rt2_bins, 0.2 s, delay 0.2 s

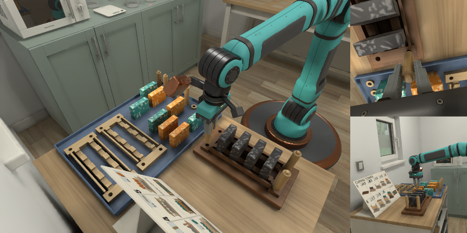R 750 -122 933, 0 0 -100, 100 7 0, 21. Camera 1153 128 1436, -50 -51 -70, -71 71 -1

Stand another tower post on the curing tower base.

0 128 128 123 128 128 128 255
